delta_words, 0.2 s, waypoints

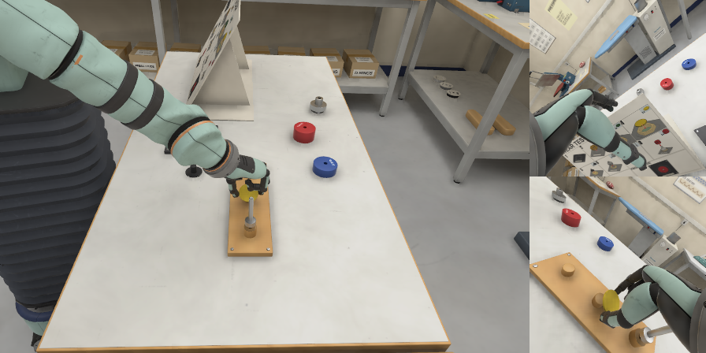R -7 474 523, -3 98 21, 98 -1 18, 22, tips 13 15 105, 12 63 106, 6 37 60. L -132 193 897, 0 100 0, -96 0 -29, 81, tips 13 10 103, 18 -89 104, 3 -90 105. Base. Camera 525, 3 64 77, 100 -5 0

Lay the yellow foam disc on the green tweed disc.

R left 15 up 12 away 22 tipaway 1 cw 1 tipleft 1 close 2t500501500i500498500m500500501 L away 1 tipaway 0 B500500500
